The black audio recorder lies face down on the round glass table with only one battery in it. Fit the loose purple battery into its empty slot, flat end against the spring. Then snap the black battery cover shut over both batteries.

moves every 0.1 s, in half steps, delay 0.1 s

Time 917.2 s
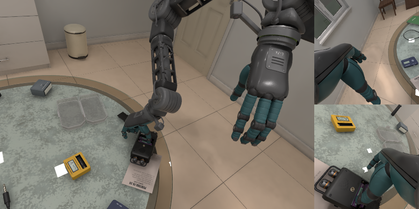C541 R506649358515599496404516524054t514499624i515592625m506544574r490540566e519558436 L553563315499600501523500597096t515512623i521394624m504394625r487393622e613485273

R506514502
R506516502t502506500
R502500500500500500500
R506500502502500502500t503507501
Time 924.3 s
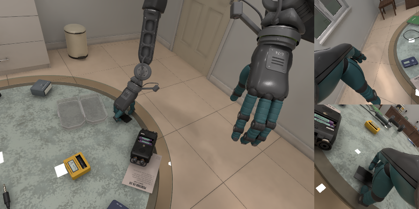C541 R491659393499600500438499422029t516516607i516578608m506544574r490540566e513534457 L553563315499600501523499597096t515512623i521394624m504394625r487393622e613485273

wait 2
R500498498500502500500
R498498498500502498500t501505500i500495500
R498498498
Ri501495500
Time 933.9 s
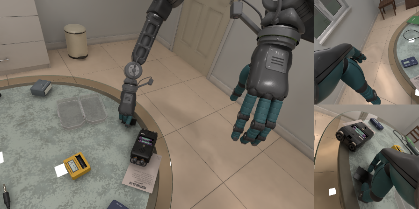C541 R496659387500600500493500400020t517522606i517569608m506545563r490542556e523542462 L553563315499600501523499597096t515512623i521394624m504394625r487393622e613485273

R500496500
R502494500
R500492500
R500490500
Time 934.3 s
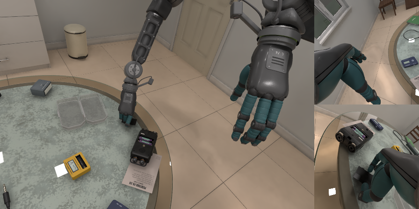C541 R496658387500600499493499400020t517523607i517569608m506545563r490543556e522541462 L553563315499600501523499597096t515512623i521394624m504394625r487393622e613485273

R500486500
R500482500
R500480500
R500478500
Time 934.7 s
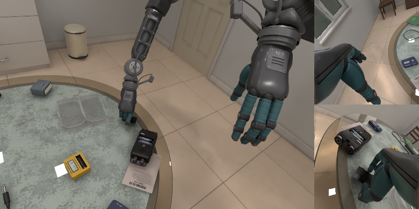C541 R496655387500600499493499400020t517523607i517569608m506545563r490543556e520538462 L553563315499600501523499597096t515512623i521394624m504394625r487393622e613485273

R500476500
R500476500
R500486500
R500496500
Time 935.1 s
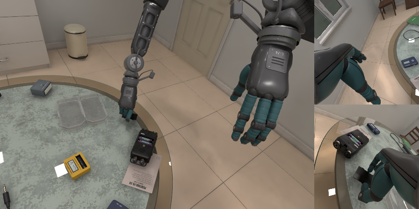C541 R496650387500600500493499400020t517523607i517569608m506545563r490543556e517533463 L553563315499600501523499597096t515512623i521394624m504394625r487393622e613485273

R502500498500500498500
hold
R498500500
R500498500
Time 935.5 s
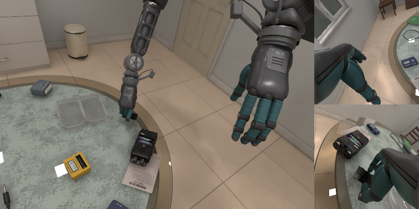C541 R496650387501600500493500400020t517523607i517569608m506545563r490543556e517532463 L553563315499600501523499597096t515512623i521394624m504394625r487393622e613485273

R503486488
R505476478502502500500
R503476478
R501482484500502500500
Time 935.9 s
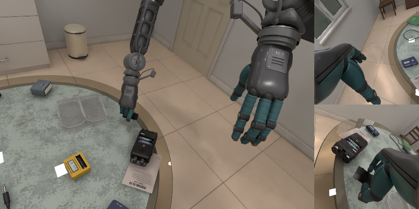C541 R497646384500600500492500400020t517523607i517569608m506545563r490543556e513528461 L553563315499600501523500597096t515512623i521394624m504394625r487393622e613485273

R505490488500502500500
R505490488500502500500e487488489
R503486482e496494498
R507488484500502498500e506504506
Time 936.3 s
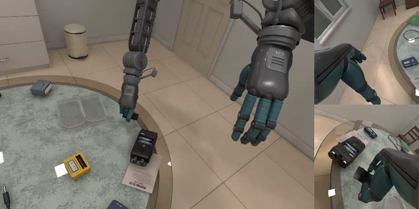C541 R497644381500600500491500400020t517523607i517569608m506545563r490543556e509524458 L553563315499600501523500597096t515512623i521394624m504394625r487393622e613485273

R510490475502504498500
R513490451502504498500t498506498e537554516
R512492433502506500500e553580511
R513496427502508500500e560594500
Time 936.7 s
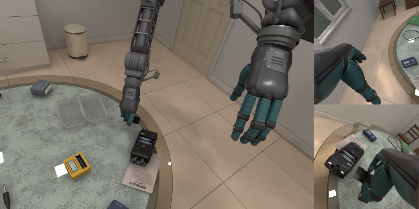C541 R499641373501600501488501401020t516523607i517569608m506545563r490543556e513529460 L553563315499600501523499597096t515512623i521394624m504394625r487393622e613485273

R513498429502508500500e557592488
R512498435502506500500e549580479
R510498444500506502500e544566475
R509500456500504502500e540554476
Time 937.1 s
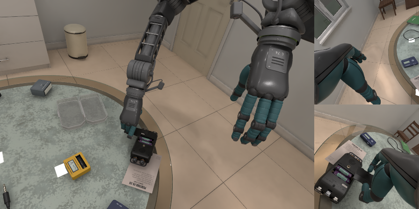C541 R502641358502600503483503402020t516523607i517570608m506545563r490543556e525548458 L553563315499600501523500597096t515512623i521394624m504394625r487393622e613485273

R508500470500502500500e533542480
R503498484
hold
hold
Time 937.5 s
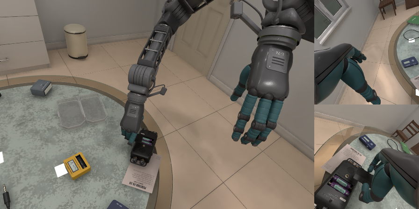C541 R503641353501600503481503402020t516523607i517570608m506545563r490543556e531557454 L553563315499600501523500597096t515512623i521394624m504394625r487393622e613485273

hold
R516506507e522510505
R529512514e543520513
R543518521e555522516
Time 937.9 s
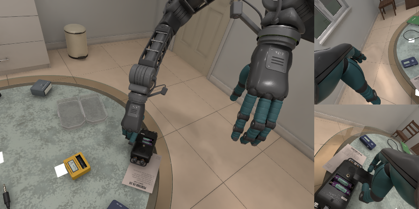C541 R505642354501600503481503402020t516523607i517570608m506545563r490543556e533558454 L552563315499600501523500597096t515512623i521394624m504394625r487393622e613485273

R543518521e557520516
R535518518e556520510
R527520514e550520503
R514520507e536518494
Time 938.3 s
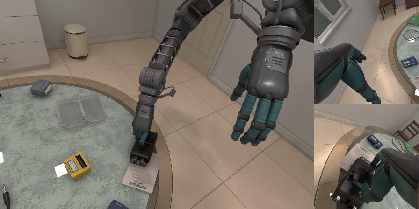C541 R513645358501600502481503402020t516523607i517570608m506545563r490543556e545562457 L553563315499600501523499597096t515512623i521394624m504394625r487393622e613485273

R504520502e523514489
hold
R500504500
hold
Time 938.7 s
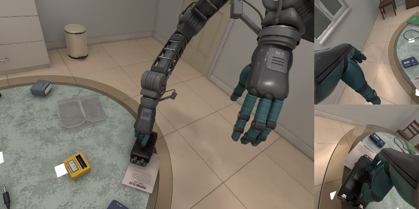C541 R515649358501600503481503402020t516523607i517570608m506545563r490543556e550565456 L553563315499600501523499597096t515512623i521394624m504394625r487393622e613485273

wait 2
R500502498
R498504498e514510493
R498506498e521514489
R502508500e519512491
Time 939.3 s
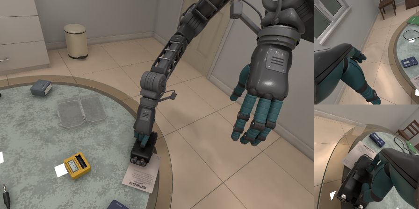C541 R514649358502600503481503402020t516523607i517570608m506545563r490543556e552566455 L553563315499600501523499597096t515512623i521394624m504394625r487393622e613485273

R500508500t501506497e517510491
R498510500e517510491
R500498500e496498502
Rt501504500i501496500e488492507
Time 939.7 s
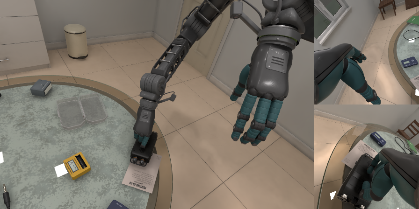C541 R514651358502600502481503402012t516527604i518563605m506545563r490543556e555568453 L553563315499600501523500597096t515512623i521394624m504394625r487393622e613485273

Rt501504500i500497500
Ri500497500
Rt501504500i501496500
Rt501504500i501496500
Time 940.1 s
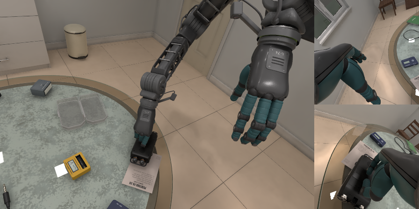C541 R515650358501600503481503402005t517532604i519559605m506545563r490543556e554567454 L553563315499600501523499597096t515512623i521394624m504394625r487393622e613485273

Rt501504499i501496500
Rt500498502i499502503m500499502r500499502
Rt499502502i499498503m500499511r500497510
Rt499503502
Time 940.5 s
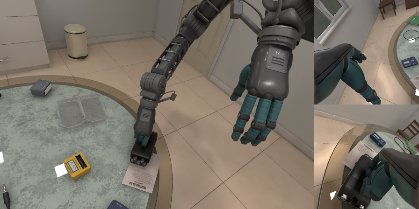C541 R515650358501600503481503402001t518534605i519556607m506544564r490542558e554567454 L553563315499600501523499597096t515512623i521394624m504394625r487393622e613485273

Ri500495500
Rt500504500i501496500
Rt500494500i499509500
R502498500498502502500t500490500i498513500e516504501
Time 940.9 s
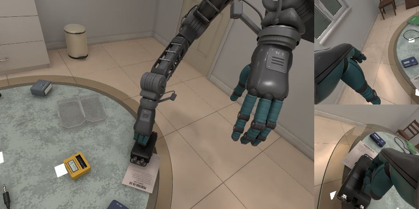C541 R514650358501600503481503402000t517538607i519552608m507544574r490540566e554567454 L553563315499600501523499597096t515512623i521394624m504394625r487393622e613485273

R504496498496502504500e526506500
Re526508498
hold
hold
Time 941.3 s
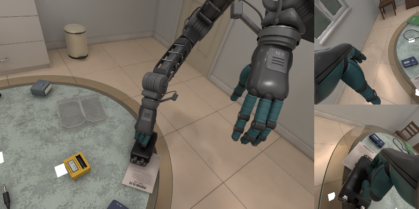C541 R515650358500600501480501402011t517529606i517565608m507544574r490540566e558568454 L553563315499600501523499597096t515512623i521394624m504394625r487393622e613485273

hold
hold
hold
R500504500e510504497
R500508500e517508491
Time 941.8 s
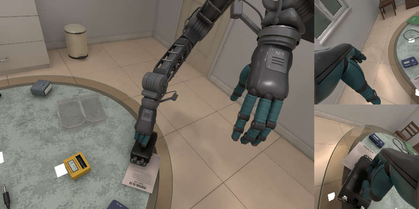C541 R515649358500600501481501402011t517528606i517565608m507544574r490540566e558569454 L553563315499600501523499597096t515512623i521394624m504394625r487393622e613485273

R502512500e517508491
R500512500e515508491
R500516502500500500500i500501500e513508491
R502520502
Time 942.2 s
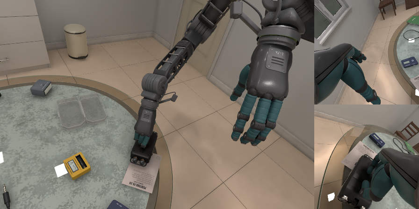C541 R515651357500600500481500402011t518528606i518565607m507544574r490540566e561570452 L553563315499600501523499597096t515512623i521394624m504394625r487393622e613485273

R502522502
R500500498500500500500
R502498500t499501501
Rt500504499i500497499m500500498r500501498
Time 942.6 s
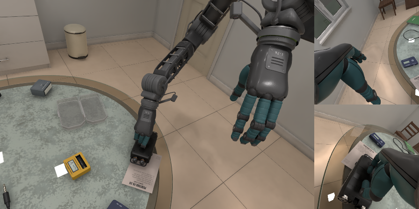C541 R515651357500600500480500402012t518528606i518566607m507544574r490540566e562571452 L553563315499600501523499597096t515512623i521394624m504394625r487393622e613485273

Rt500505499i500495499m500500497r500500497
Ri501496499m500500497r500500497
Ri500497499m500500497r500500497
R500498500t500491501i499508501m500499503r500500503
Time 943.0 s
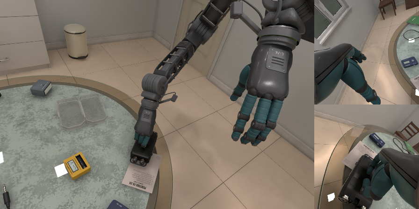C541 R515651358500600500480500402005t517533605i518562606m507544571r490540563e563571452 L553563315499600501523499597096t515512623i521394624m504394625r487393622e613485273

R500486500t498481506i497520507
R502470502t498479514i496527518r500500503
R506454506t498474517i498532516
R511446511t499472511i500522508m500501501e506484524
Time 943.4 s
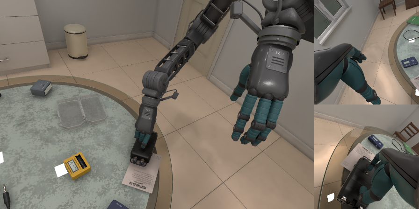C541 R515646358500600500480500402036t516514616i514587621m507543574r490540566e563570453 L553563315499600501523499597096t515512623i521394624m504394625r487393622e613485273

R517438515t502478504e518484527
R521434521t500489500i501504499e541488521
R523436521t499497499e543488519
R521444519e527484522
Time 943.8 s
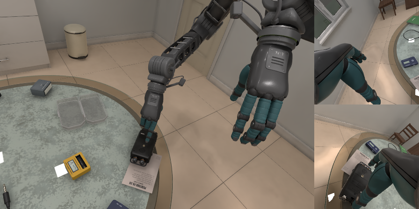C541 R519633361500600500480500402070t516489623i515604624m507544575r490540566e569567458 L553563315499600501523499597096t515512623i521394624m504394625r487393622e613485273

R515454515e513484521
R511466511t500499500
R508482506
hold
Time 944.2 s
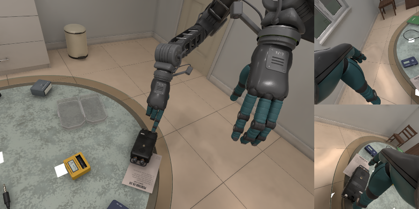C541 R522624364500600500480500402072t515487623i515605624m507544575r490540566e573564462 L553563315499600501523499597096t515512623i521394624m504394625r487393622e613485273

hold
hold
hold
hold
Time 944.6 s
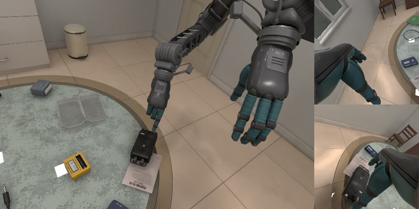C541 R522623364500600500480500402072t515488623i515605624m507544575r490540566e573563463 L553563315499600501523499597096t515512623i521394624m504394625r487393622e613485273

hold
hold
hold
hold
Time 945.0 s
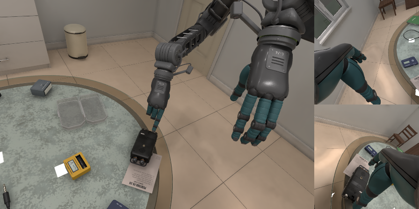C541 R522623364500600500480500402072t515488623i515605624m507544575r490540566e573564463 L553563315499600501523499597096t515512623i521394624m504394625r487393622e613485273

done
